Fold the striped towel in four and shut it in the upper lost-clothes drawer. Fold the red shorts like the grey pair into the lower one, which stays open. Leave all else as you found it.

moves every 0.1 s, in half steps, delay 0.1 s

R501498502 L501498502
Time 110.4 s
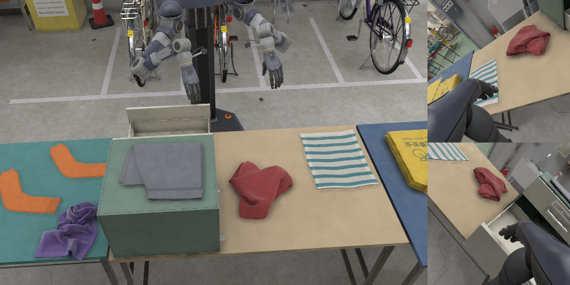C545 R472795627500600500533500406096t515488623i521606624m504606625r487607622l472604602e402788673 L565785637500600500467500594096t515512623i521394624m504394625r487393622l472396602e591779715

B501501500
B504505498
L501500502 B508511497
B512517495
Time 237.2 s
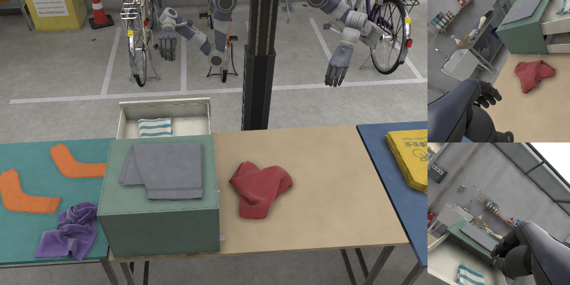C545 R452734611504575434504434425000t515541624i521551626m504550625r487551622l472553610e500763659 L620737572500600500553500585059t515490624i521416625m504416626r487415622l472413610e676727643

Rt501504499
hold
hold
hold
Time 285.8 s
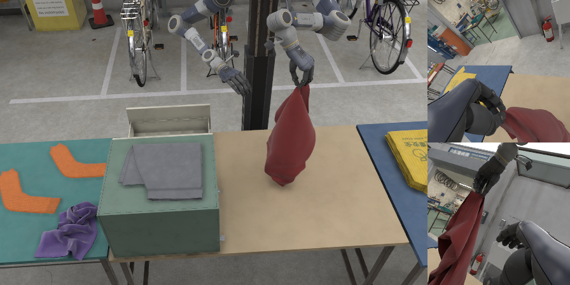C545 R530749567551565444522427435067t515506624i521588626m504589625r488589621l472590608e456731677 L575714534500600500422500563000t515455622i521442626m504444624r488447622l473445610e617688591

hold
R501496502501500502500t500503500i500498500m500497500r500496500l500496501 L507498504500504500500
R499492502502498506500i500499500m500499500 L512498505500508500500
R499490502504496507500t500508500i500497500m500498500r500496500 L520500505500512500500
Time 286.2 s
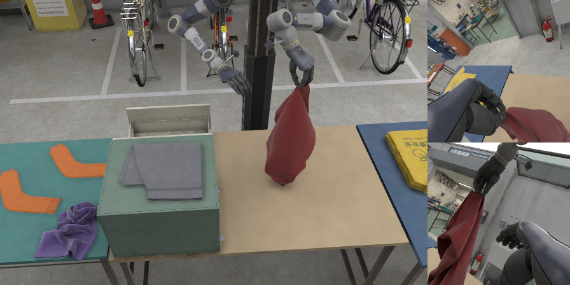C545 R530749567551565444522427435067t515506624i521587626m504588625r488589621l472590609e456731677 L575714534500600500423500564000t515455622i521442626m504444624r488447622l473445610e618688591

R496488501505496509500t500501500i500500499 L524502506500516500500
R495486504505496511500t500506500i500497500m500497500 L529502508500518500500
R492484502505496511500t500498500i500499500m500498500 L530502510500522500500
R492484502505494511500 L532502510500522500500
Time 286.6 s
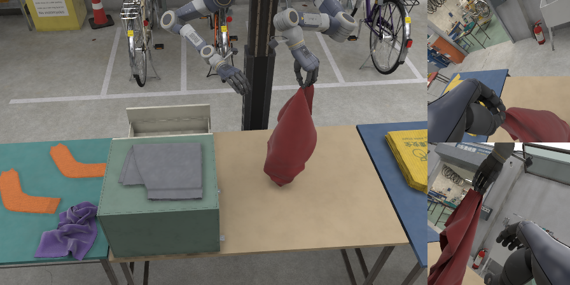C545 R528746567547572449530432433058t515512625i521585625m504585625r488585621l472587609e446719669 L581715534500600500433500574000t515455622i521442626m504444624r488447622l473445610e628691592

R493484504504494513500 L531502508500522500500
R492486502506496513500 L531504508500520500500e547510514
R492486502505496511500 L532504510500520500500e550504515
R493486504505494511500 L534502509501522502500e546510516
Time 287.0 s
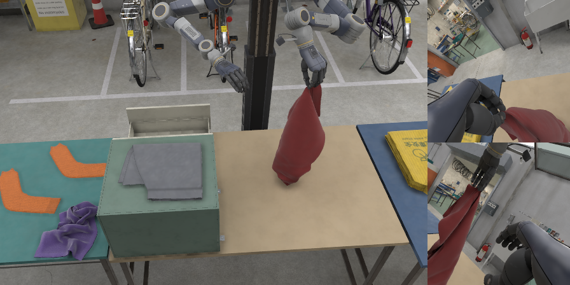C545 R526744567543577453538437432060t515510624i521584625m504585625r488585621l472587609e441708664 L586717535501600500444500583000t515455622i521442626m504444624r488447622l473445610e635693594

R493486504506494513500 L534502509501522502500e545514519
R492486502505494511500 L532502510500522500500
R490488503505494511500 L532502510498520501500
R490488503507492510500 L532502510498520501500
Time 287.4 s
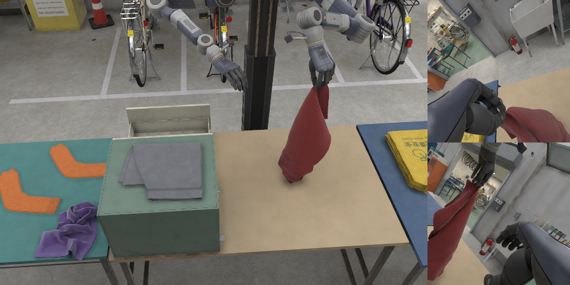C545 R524741567537583459547445431060t515510624i521584625m504585625r488585621l472587609e436689656 L594718537500600500460500592000t515455622i521442626m504444624r488447622l473445610e648696599

R491488505507492510500 L532502512500522500500
R491488505507494510500 L532502512500522500500
R491488507507492509500 L532504510500520500500
R490488507507492509500 L532504510500522500500
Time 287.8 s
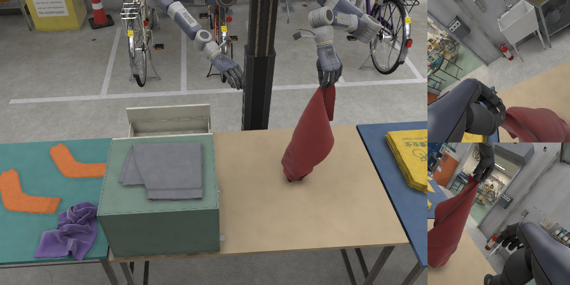C545 R521739567533588465554452431060t515510624i521584625m504585625r488585621l472587609e437678652 L600719538500600500474501597000t515455622i521442626m504444624r488447622l473445610e654699603

R490490507507494510500 L532502512500522500500
R491490507507494510500 L532502512501522502500e535508530
R491490507507494509500 L530502510501520502500
Re503484497 L519500507500512500500
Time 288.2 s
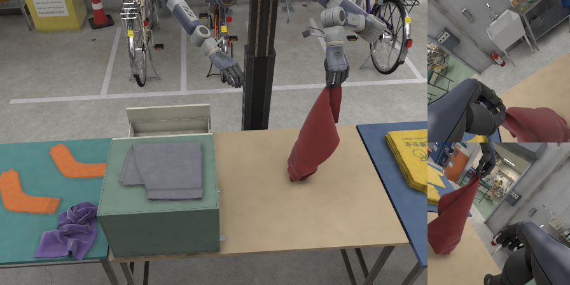C545 R519737569528592472561460432060t515510624i521584625m504585625r488585621l472587609e439666649 L607720540500600500490500600000t515455622i521442626m504444624r488447622l473445610e662702610

R499496504e497508503 L507498504
Re497514503
Re498514501
Re496518501
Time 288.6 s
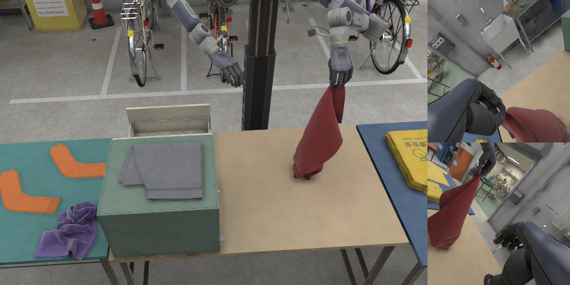C545 R518737569527593474563462432060t515510624i521584625m504585625r488585621l472587609e439664650 L609721540500600500496500600000t515455622i521442626m504444624r488447622l473445610e664703612

Re495520504
Re497522503
Re495526505
R501498504501498502500e492530508 L504496505
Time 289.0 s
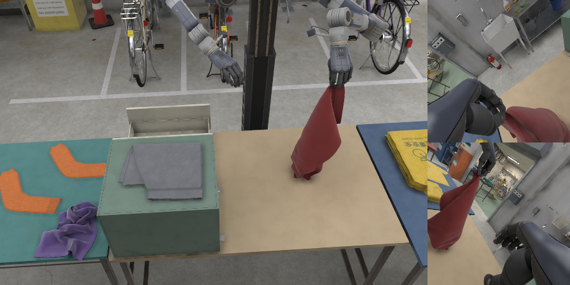C545 R518737569527593474563462432060t515510624i521584625m504585625r488585621l472587609e438668651 L609721540500600500496500600000t515455622i521442626m504444624r488447622l473445610e664703612

R497496505504496505500e493520506 L513498509500508500500
R491492507506494507500 L526502511500518500500
R490490509507494509500 L533504514498522501500
R491488511507494510500 L535504513498522501500
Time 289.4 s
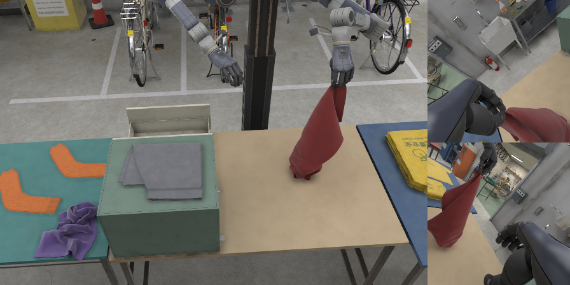C545 R517736570525594477566466433060t515510624i521584625m504585625r488585621l472587609e437673654 L612721541500600500502500600000t515455622i521442626m504444624r488447622l473445610e667703614

R491490511507492510500 L535502513500522500500
R491492511507492510500 L533502514500522500500
R489490511507492510500 L530502512500522500500
R487490512509492510500 L531504514500520500500
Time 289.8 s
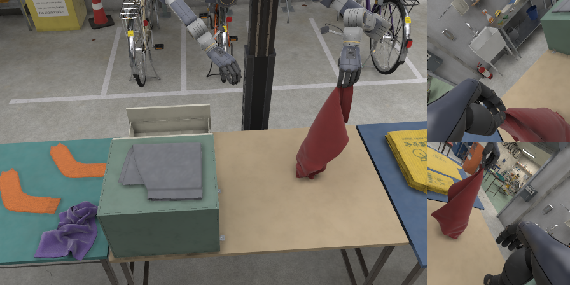C545 R514734572519597483572475435060t515510624i521584625m504585625r488585621l472587609e437670654 L619722544500600499519500598000t515455622i521442626m504444624r488447622l473445610e671707621

R487492512509494510500 L533504514501520502500
R489492511507494509500 L533502514501522502500
R491492513507494509500 L531502514500520500500
R491494511507494509500 L527502513500518500500e511500516
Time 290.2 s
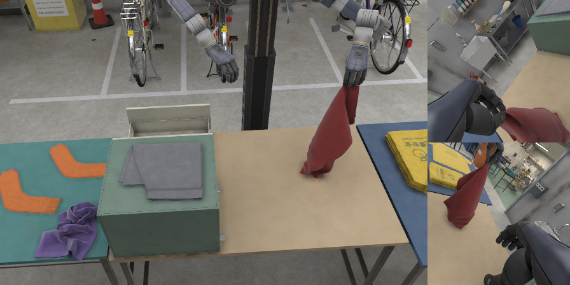C545 R511733574512599490576484437060t515509624i521584625m504585625r488585621l472587609e438667654 L626723546500600500535500594000t515455622i521442625m504444624r488447622l473445610e674710627

R492496508504494507500 L520500511500514500500e510498512
R494496508503496503500 L513500509500508500500e504500507
L506498507500504500500e501500502
Le499498498
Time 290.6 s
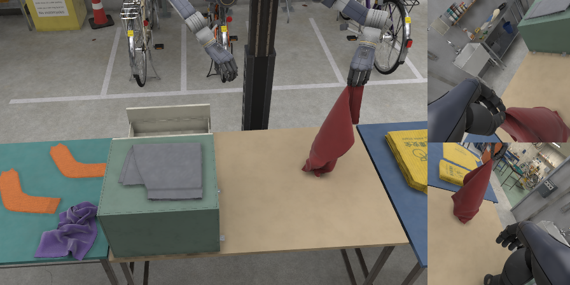C545 R510732576508600494580490440060t515509624i521584625m504585625r488585621l472587609e438665653 L631724548500600500544500590000t515455622i521442625m504444624r488447622l473445610e676710630

hold
hold
L501498502
hold
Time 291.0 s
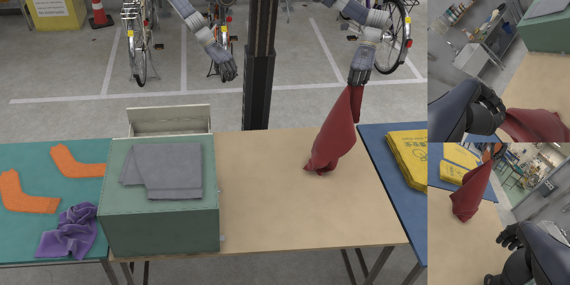C545 R509732576508600494580490440060t515510624i521584625m504585625r488585621l472587609e438665653 L631724548500600500545500589000t515455622i521442625m504444624r488447622l473445610e676710631

hold
L495504504
L488512503
L482520501
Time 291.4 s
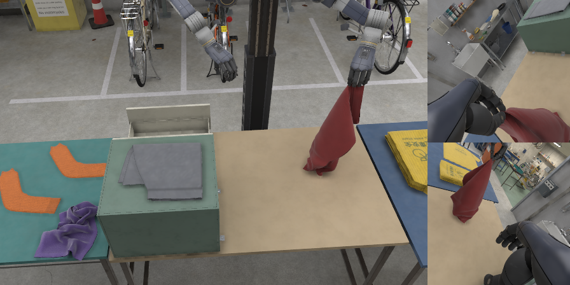C545 R509732576508600494580490440060t515509624i521584625m504585625r488585621l472587609e438665653 L631725548500600500545500589000t515455622i521442625m504444624r488447622l473445610e676710630

L477524500
L473528501
L469532502
L469534500
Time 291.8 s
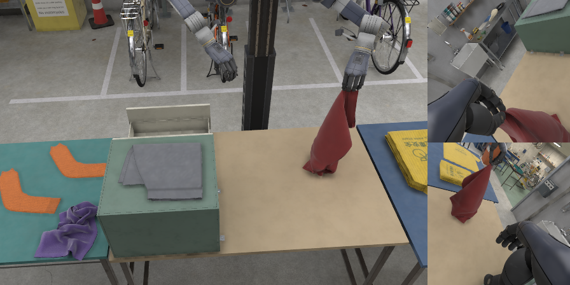C545 R509732576508600494580490440060t515509624i521584625m504585625r488585621l472587609e438665653 L626730547500600500545500589000t515455622i521442625m504444624r488447622l473445610e674714630

L469534500
L469534500e490512494
L469532500
L468532503500500500500
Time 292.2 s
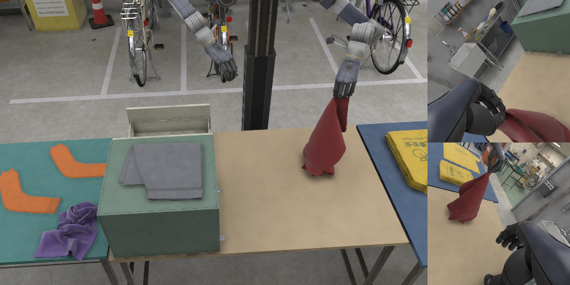C545 R509732576508600494580490440060t515509624i521584625m504585625r488585621l472587609e438665653 L619739547500600500545500589000t515455622i521442625m504444624r488447622l473445610e671718629

L468534503
L469532500
L467532501
L467532501
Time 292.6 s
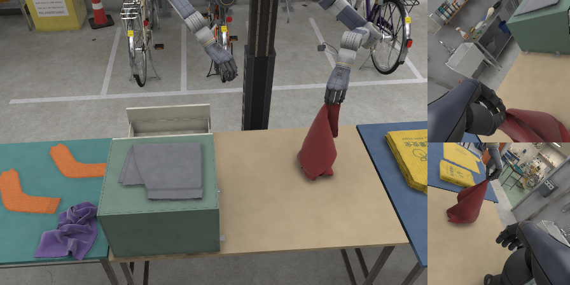C545 R509732576508600494580490440060t515509624i521584625m504585625r488585621l472587609e438665653 L612746547500600500545500589000t515455622i521442625m504444624r488447622l473445610e668722628

L467532501
L467532501
L467532501
L467530501
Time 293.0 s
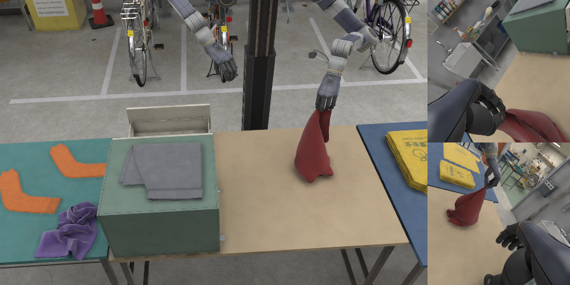C545 R509732576508600494580490440060t515509624i521584625m504585625r488585621l472587609e438665653 L604754546500600500545500589000t515455622i521442625m504444624r488447622l473445610e664725627

L467530501e485506490
L469528500
L473524499
L480518501
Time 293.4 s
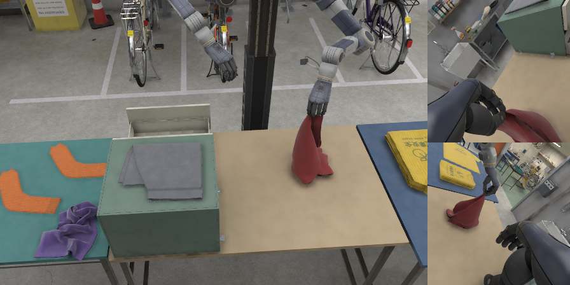C545 R509732576508600494580490440060t515509624i521584625m504585625r488585621l472587609e438665653 L597761546500600500545500589000t515455622i521442625m504444624r488447622l473445610e661728625

L486512502
L492504502
L499500502
hold
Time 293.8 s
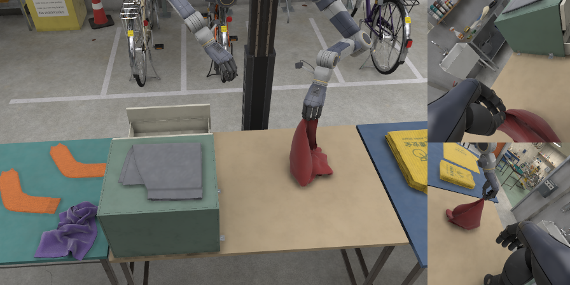C545 R509732576508600494580490440060t515509624i521584625m504585625r488585621l472587609e438665653 L593764545500600500545500589000t515455622i521442625m504444624r488447622l473445610e658729625

hold
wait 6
L497504503
L490510503500502500500
L482518503
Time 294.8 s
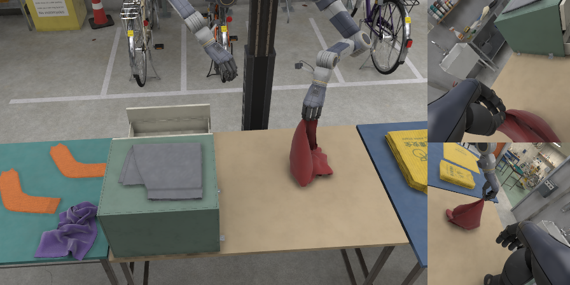C545 R509732576508600494580490440060t515510624i521584625m504585625r488585621l472587609e438665653 L592765546500600500545500589000t515455622i521442625m504444624r488447622l473445610e658729625

L475524501500502500500
L471528500500504500500
L471530500
L469530500498504501500
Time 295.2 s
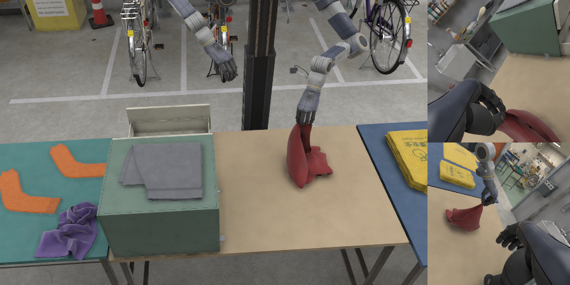C545 R509732576508600494580490440060t515509624i521584625m504585625r488585621l472587609e438665653 L586772545500600501547499588000t515455622i521442625m504444624r488447622l473445610e654731623

L469530502
L469530502500502500500
L469530500500504500500e480502487
L467530501e482500486
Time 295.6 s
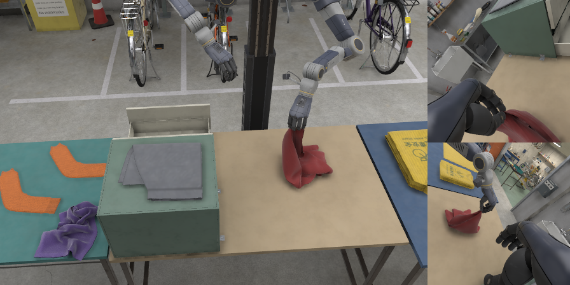C545 R509732576508600494580490440060t515510624i521584625m504585625r488585621l472587609e438665653 L580778545500600500549499587000t515455622i521442625m504444624r488447622l473445610e650733622

L469530500500504500500
L469532500
L469530500498502501500
L467530501498504501500
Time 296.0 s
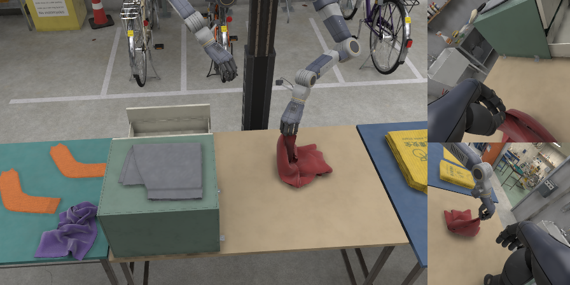C545 R509732576508600494580490440060t515509624i521584625m504585625r488585621l472587609e438665653 L572786544501600501551499586000t515455622i521442625m504444624r488447622l473445610e645734619

L467528501
L469528500501506502500
L469530500500508500500
L469530500498508501500
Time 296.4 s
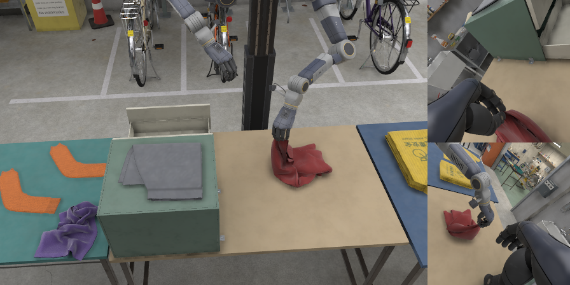C545 R509732576508600494580490440060t515509624i521584625m504585625r488585621l472587609e438665653 L565793544500600501555499584000t515455622i521442625m504444624r488447622l473445610e640735617

L467530501498506501500
L469528500500506500500
L469528500500506500500
L469528500499506502500
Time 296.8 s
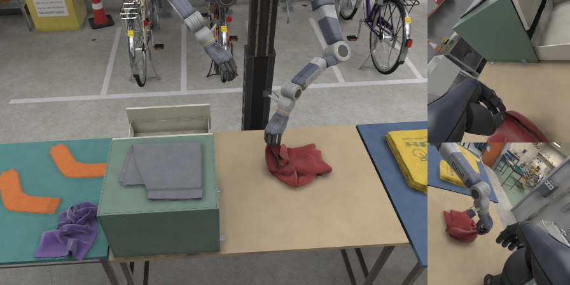C545 R509732576508600494580490440060t515510624i521584625m504585625r488585621l472587609e438665653 L557799544501600500559499581000t515455622i521443625m504444624r488447622l473445610e633735615

L467528501499508502500
L467528501500508500500
L466528499500506500500
L471526500498506501500
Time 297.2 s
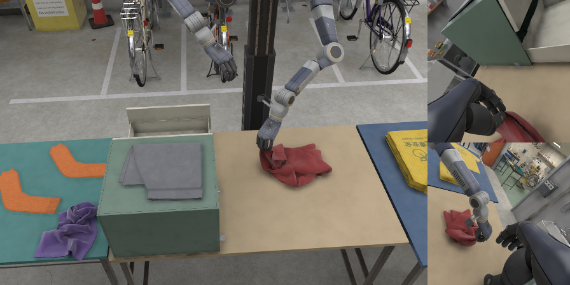C545 R509732576508600494580490440060t515510624i521584625m504585625r488585621l472587609e438665653 L550806543500600501564499577000t515455622i521443625m504444624r488447622l473445610e626734612

L475522501498506501500
L480516501
L486510502500502500500
L494504502
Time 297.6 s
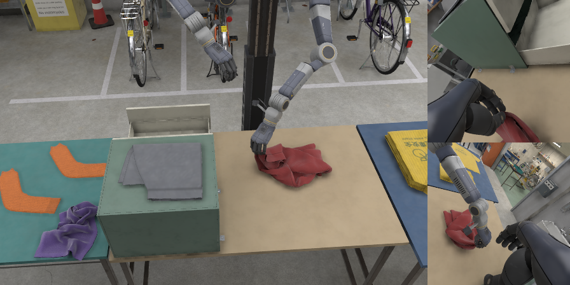C545 R509732576508600494580490440060t515510624i521584625m504585625r488585621l472587609e438665653 L544811543500600500566500575000t515455622i521443625m504444624r488447622l473445610e618733611

hold
hold
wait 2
R502502501 L501502504
R502514501e501512496 L501514504e500510494
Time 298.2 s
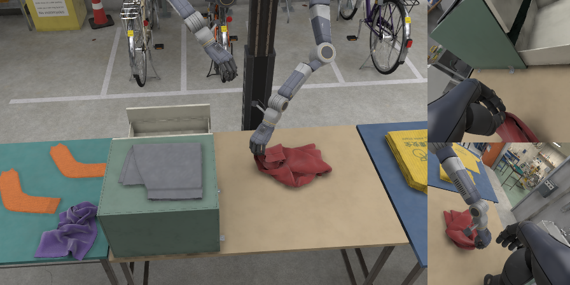C545 R509732576508600494580490440060t515510624i521584625m504585625r488585621l472587609e438665653 L543812543500600500566500575000t515455622i521443625m504444624r488447622l473445610e616733610

R503530503e501530496 L501530504e502528493
R503544503e499546496 L502542501e499542498
R501550502e499550496 L502548501e494544502
R501552502e498550494 L503552503e492544502
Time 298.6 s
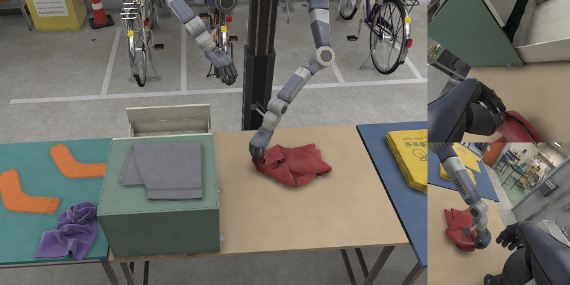C545 R509738576508600494580490440060t515510624i521584625m504585625r488585621l472587609e439671653 L543818543500600500566500575000t515455622i521443625m504444624r488447622l473445610e616739610

R503544503e499544496 L501544504e494542500
R503532503e501538498 L501532502e501540498
R503518503e502528499 L502518501e505532496
Re501514498 Le504514499
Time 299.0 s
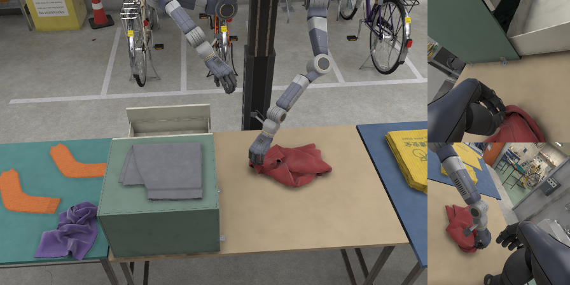C545 R509748576508600494580490440060t515509624i521584625m504585625r488585621l472587609e439680653 L543828543500600500566500575000t515455622i521443625m504444624r488447622l473445610e616748610

hold
hold
hold
hold
